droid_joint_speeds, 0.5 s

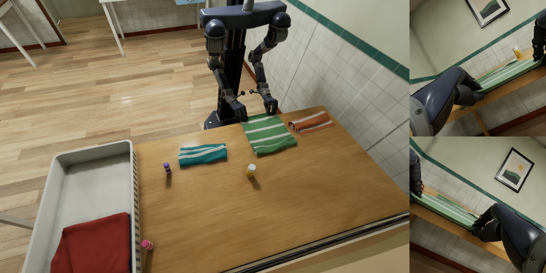R joints 18 -33 -23 103 -25 16 18, 424 -86 817, 75 18 -63, 64 1 77, 0, tips 14 39 125, 22 50 126, 6 54 127, -13 48 122, -28 49 109. L joints 9 -32 -20 102 2 16 -6, 422 89 815, 76 -16 -63, -64 -1 -77, 0, tips 15 -38 125, 21 -52 126, 2 -52 126, -13 -47 122, -28 -49 110. Torso joints 555. Base. Camera 1155 -548 1733, -58 14 -80, 25 97 -1

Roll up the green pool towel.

[-0.03, 0.00, 0.00, 0.07, 0.00, -0.07, 0.01, 1.00, 0.000, 0.002, -0.001, 0.000, 0.000, 0.000, 0.000, 0.000, 0.000, 0.000, 0.000, 0.000, 0.000, 0.000, 0.000, 0.01, 0.00, -0.01, 0.08, 0.00, -0.08, -0.01, 1.00, 0.000, 0.000, 0.000, 0.000, 0.000, 0.000, 0.000, 0.000, 0.000, 0.000, 0.000, 0.000, 0.000, 0.000, 0.000, 0.000, 0.000, 0.000, 0.000]
